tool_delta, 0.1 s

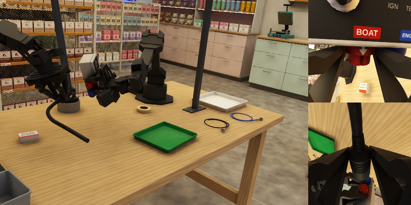R -276 308 898, 42 86 28, -89 34 31, 28. L -224 301 1068, -89 20 40, 34 89 30, 36. Camera 477, 3 32 95, 100 -8 0

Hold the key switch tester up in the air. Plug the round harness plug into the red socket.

R477508504501498501496 L502494507504509512496
